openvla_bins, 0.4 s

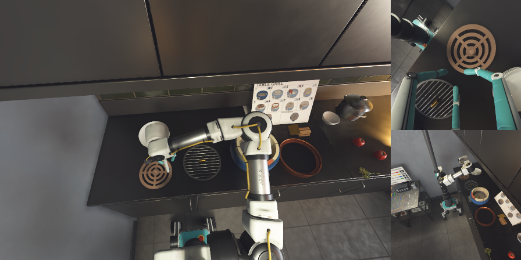R -148 182 886, 2 56 83, -29 -79 54, 50, tips 0 -31 199, 27 16 199, -27 16 199. Base. Head -6 56. Camera 1852, 0 -55 -83

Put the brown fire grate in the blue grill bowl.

78 144 143 128 138 147 72 128 128 128 128 128 128 128 128 128 128 128 128 128 128
